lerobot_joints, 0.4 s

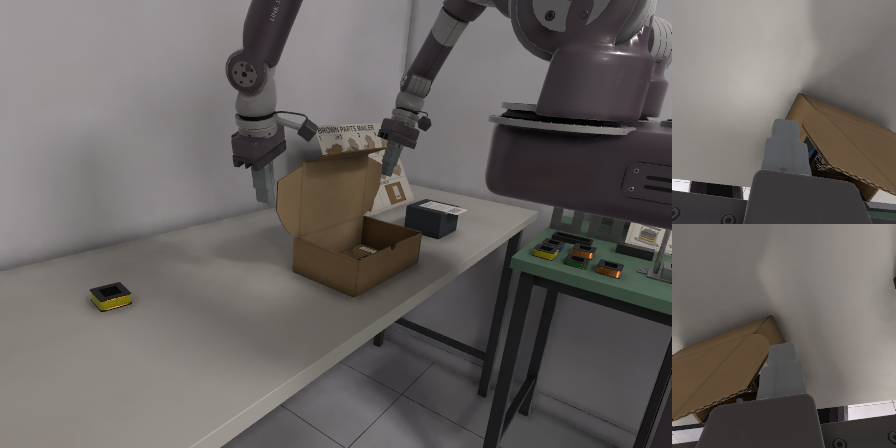R joints 19 66 -15 95 -152 -36 154, 530 -281 183, 10 26 -96, -25 -93 -28, 0. L joints 1 52 7 91 35 27 -16, 531 136 182, 11 -26 -96, 25 -93 28, 0. Torso joints 842. Base. Camera -34 665 379, 57 -76 -30, -78 -62 7
{"right_j1.pos": 18.6, "right_j2.pos": 66.1, "right_j3.pos": -15.4, "right_j4.pos": 95.5, "right_j5.pos": -151.9, "right_j6.pos": -36.4, "right_j7.pos": 153.7, "right_grip.pos": 0, "left_j1.pos": 0.7, "left_j2.pos": 51.9, "left_j3.pos": 7.2, "left_j4.pos": 91.2, "left_j5.pos": 34.5, "left_j6.pos": 27.4, "left_j7.pos": -15.8, "left_grip.pos": 0, "t1.pos": 842.4, "forward.pos": 0.0, "left.pos": 0.0, "turn_left.pos": 0.0}

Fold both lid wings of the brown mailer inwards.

{"right_j1.pos": 18.3, "right_j2.pos": 66.0, "right_j3.pos": -15.4, "right_j4.pos": 95.6, "right_j5.pos": -151.7, "right_j6.pos": -36.2, "right_j7.pos": 153.7, "right_grip.pos": 0, "left_j1.pos": 0.8, "left_j2.pos": 51.9, "left_j3.pos": 7.2, "left_j4.pos": 91.2, "left_j5.pos": 34.4, "left_j6.pos": 27.4, "left_j7.pos": -15.8, "left_grip.pos": 0, "t1.pos": 842.4, "forward.pos": 0.0, "left.pos": 0.0, "turn_left.pos": 0.0}
